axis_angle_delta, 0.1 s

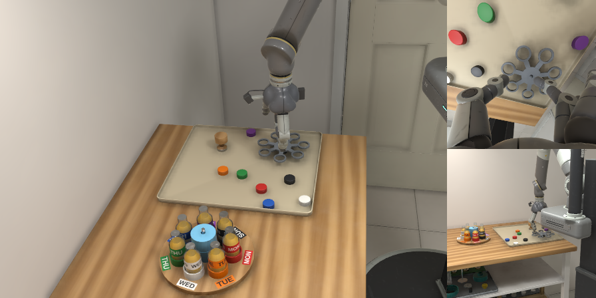R 521 -130 77, 1 -1 -100, 2 -100 1, 50, tips 0 -37 176, 30 125 157, 0 36 178, -30 123 159. Camera 649 1055 864, 3 -82 -57, -100 2 -8

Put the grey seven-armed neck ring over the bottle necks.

position: -1.3 -2.3 -0.6; rotation: -0.10 0.30 -0.95 2.3; gripper: 5.0; thumb: 0.0 0.0 0.0; index: 0.0 0.0 0.0; middle: 0.0 0.0 0.0; ring: 0.0 0.2 -0.2
